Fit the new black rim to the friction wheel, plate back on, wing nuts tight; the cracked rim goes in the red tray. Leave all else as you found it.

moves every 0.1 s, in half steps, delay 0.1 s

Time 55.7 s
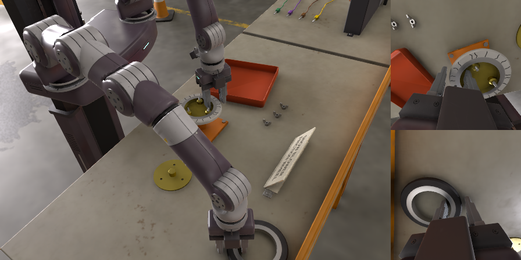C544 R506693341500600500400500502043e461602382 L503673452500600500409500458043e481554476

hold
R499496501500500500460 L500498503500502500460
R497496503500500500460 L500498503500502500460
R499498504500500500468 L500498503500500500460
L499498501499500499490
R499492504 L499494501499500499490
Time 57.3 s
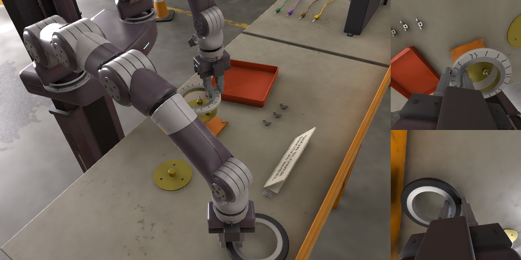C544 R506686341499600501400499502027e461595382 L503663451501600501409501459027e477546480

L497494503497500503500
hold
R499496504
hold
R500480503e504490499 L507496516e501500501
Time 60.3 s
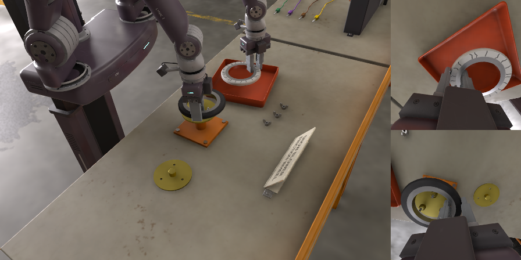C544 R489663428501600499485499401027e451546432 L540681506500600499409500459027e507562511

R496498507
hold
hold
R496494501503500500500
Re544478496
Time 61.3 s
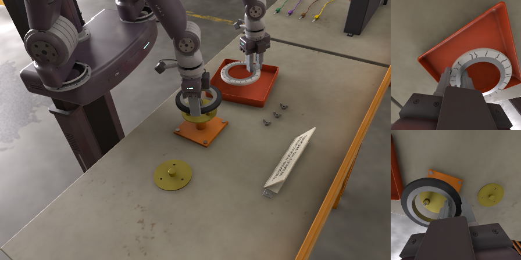C544 R488663432500600499490499400027e451546433 L540681506500600499409500459027e507561511

R497498500 L497496500
R496508499 L496510501
R496520499 L496528501
R496524499 L496540501
R497524500 L497540500
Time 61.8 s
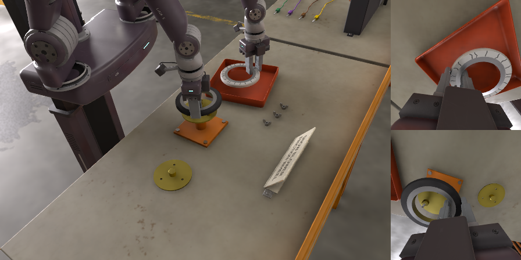C544 R488666431500600500490500400027e452548433 L540684506500600499409500459027e508564511

R497520500 L496532499
R496516501 L496522499
R497514500 L496510499
R497514500 L497502500
R497508500
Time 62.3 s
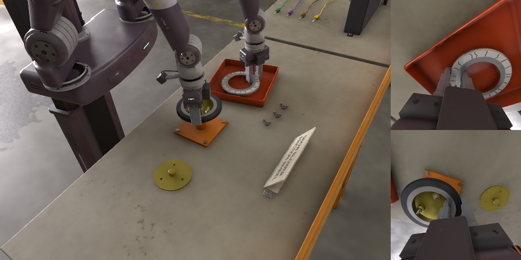C544 R488672431500600500490500400027e456552433 L540692506500600500409500459027e511571510

hold
hold
hold
R497502500500500500515 L496504499500500500513
L497502500
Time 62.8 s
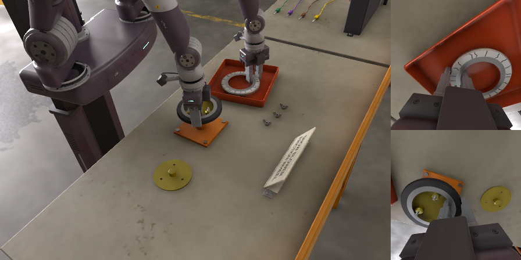C544 R488673431500600500490500400027e456553433 L540692506500600499409500459030e511571510

R497500500
R497492500 L499492499
R497474500 L497474500
R494456497 L497454497500498500497
R481452474500508500500 L505438482500494500500
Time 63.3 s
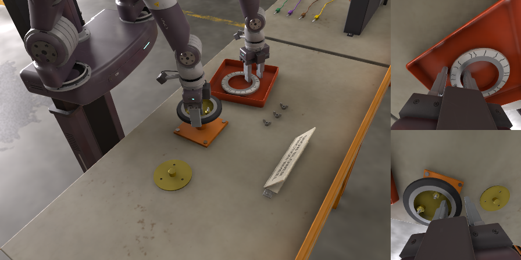C544 R488670431500600500490500400042e455552433 L540690506500600499409500459040e510570510

R464462446500518500500 L515434461500488500496
R455482421500526500500 L526456435500478500500
R448504411499532501500 L537484414500472500494
R449532413499534501500 L542500406500470500500
R452556421499534501497 L542502406500470500495
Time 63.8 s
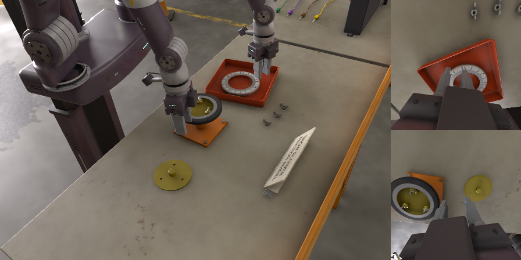C544 R478665415500600500470500405042e447545425 L546679491500600500417500444027e507564504

R457572433499534501497 L541502407499470499500
R464580443497532500500 L540502409499470499496
R471572456499526499500 L538506416499470499500
R478554469499520499500 L534512426497474500500
R486528483499512499500 L522524454497484500500
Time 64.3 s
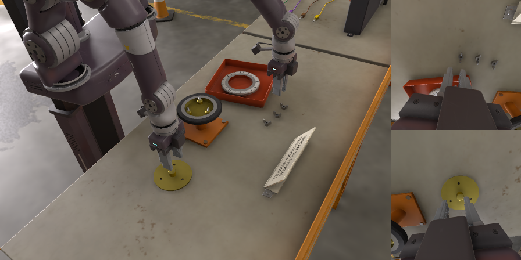C544 R469683400500600501446501416039e451557410 L557681468500600501436500423018e509576490

L507530482499494499500
R497500503 L500520500
R497498503499500501500
R499500501 L500500503
hold
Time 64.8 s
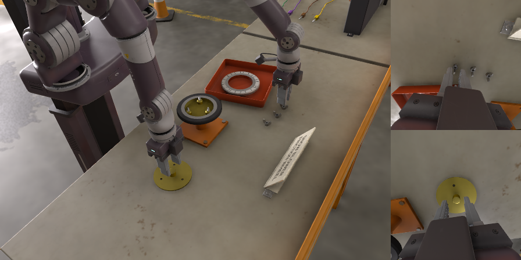C544 R468686399500600500443500418039e452561408 L559686464500600500439500421018e511584487

hold
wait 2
R497498500
L500498503
hold
hold
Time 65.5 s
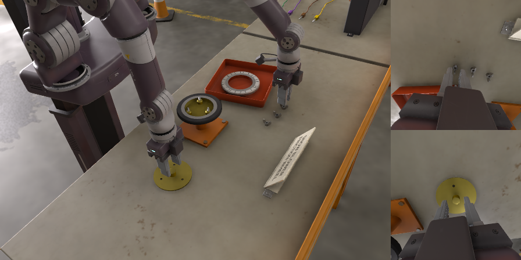C544 R468686399500600500443500418039e452561408 L560686464500600500439500421018e511584487

hold
R496508501 L499506501
R496518501 L499514501
R496524501 L499518501
R497522500 L499516501
R499514501 L499510501
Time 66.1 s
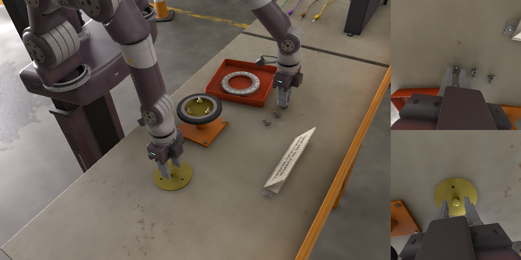C544 R467689399500600500443500418039e454564407 L560689464500600500439500421018e511586487

hold
hold
hold
R499498501500500500461 L499498501500500500482
hold
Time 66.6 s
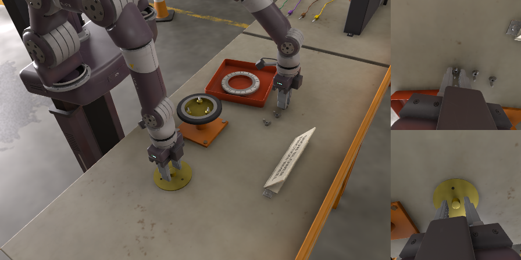C544 R467691399500600500443500418039e454565406 L560690464500600500439500421018e511588487

hold
hold
R497494500 L497492500
R497486500 L497482500
R500474500 L497470503
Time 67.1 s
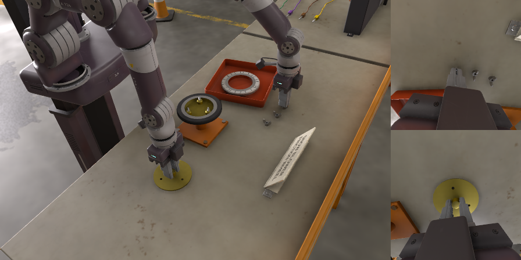C544 R467691399500600500443500418020e454565406 L560689464500600500439500421003e511587487

R499464501 L497460503
R499466501 L499464501
L499480501
hold
L499498501
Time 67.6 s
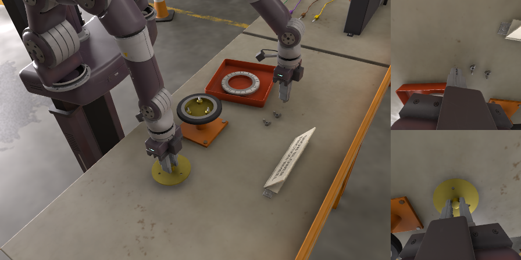C544 R467685399500600500443500418020e452560408 L560683464500600500439500421003e510582488

hold
hold
R501472513
R507448524
R516422540
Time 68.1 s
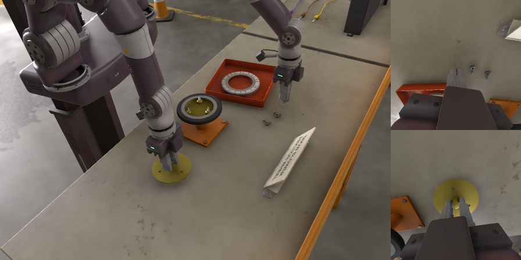C544 R468682400500600500443500418020e451558409 L560683464500600500439500421003e510581488

R522412554501500499500
R531418573
R537436587
R542462598
R545484607
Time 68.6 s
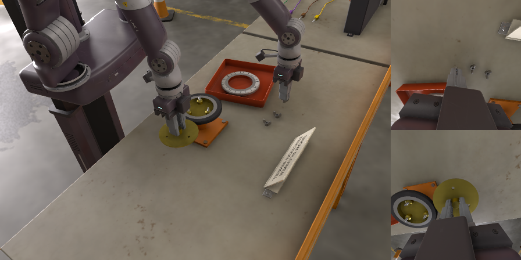C544 R476663417500600499443499418020e445544423 L560683464500600500439500421003e510582488

R545494610
R545496607
R538496591
R529498573
R515498541
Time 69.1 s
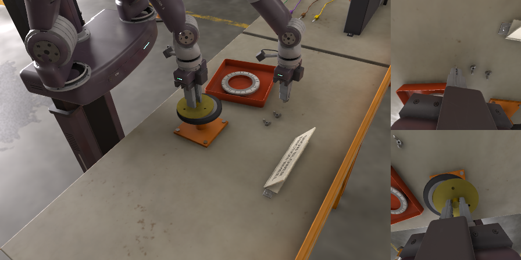C544 R487663442500600499443499418020e450545438 L560683464500600500439500421003e510582488

R504498516
hold
hold
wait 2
R497498500
R497502500
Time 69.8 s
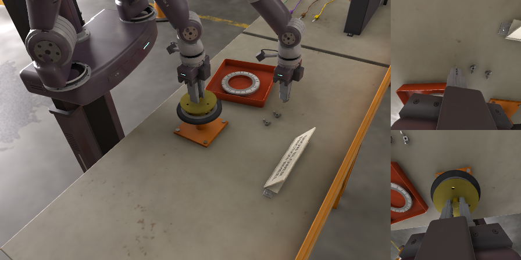C544 R489663445500600500443500418020e451546441 L560683464500600500439500421003e510582488

R497506500
R499508499
R499508499
R497508500
R497506500
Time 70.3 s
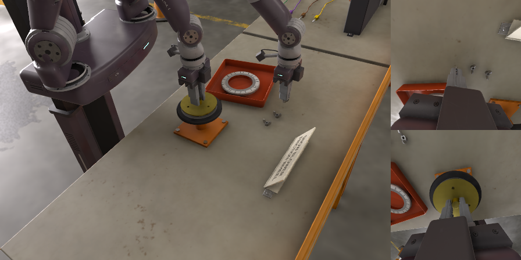C544 R489665445500600500443500418020e453548441 L560683464500600500439500421003e510582488

R499506501
R499508501
R497508500
R497506500
R497506500
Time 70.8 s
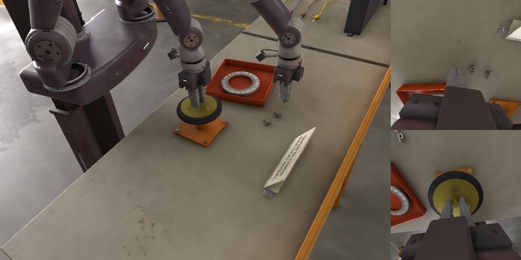C544 R489668445500600500443500418020e454549441 L560683464500600500439500421003e510582488

R497504500
R497504500
hold
hold
R497504500501500499518
hold
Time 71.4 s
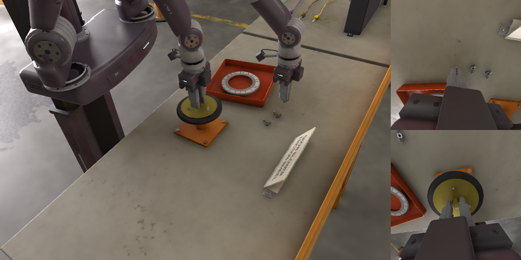C544 R489668445500600500443500418020e455550441 L560683464500600500439500421003e510582488

R499502499
R499492499 L494494497500496500500
R496472499 L476482493500480500500
R490452493500500500510 L455466485500460500500
R471452464 L434452478500444500500
